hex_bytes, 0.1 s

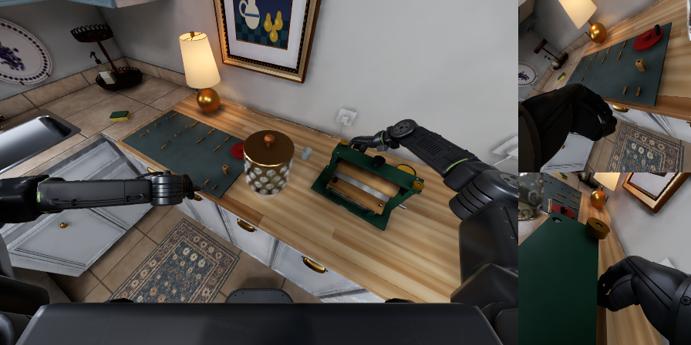R 377 522 493, -17 98 -8, -48 -1 88, 9, tips 12 27 105, 20 51 106, 5 47 105, -8 36 47, -18 35 43. L -238 519 311, 0 100 0, 36 0 -93, 11, tips 12 -25 104, 19 -49 105, 5 -49 105, -8 -36 47, -18 -35 43. Base. Head 0 52. Camera 656, 0 79 61, 100 0 0

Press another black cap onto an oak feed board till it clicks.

8037F77F28158177C0FFF800800800800800800800800800800800800800800800800800800800800800FFF800800800800800800800800800800800800800800800800800800800800
